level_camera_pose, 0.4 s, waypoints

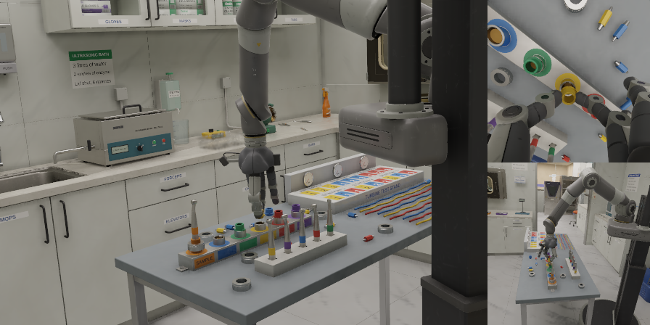R 17 425 1501, 0 100 0, 20 0 98, 17, tips 0 -21 175, 30 95 177, 0 19 177, -30 102 174. Base. Camera 1338, -1 19 98, 100 6 0
R504606625500600500520500598017t500500500i500500500m500500500r500500500 B500500500

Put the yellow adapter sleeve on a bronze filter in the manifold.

R504609625501600502520497598002t500518493m500472487r500506496 B501500500
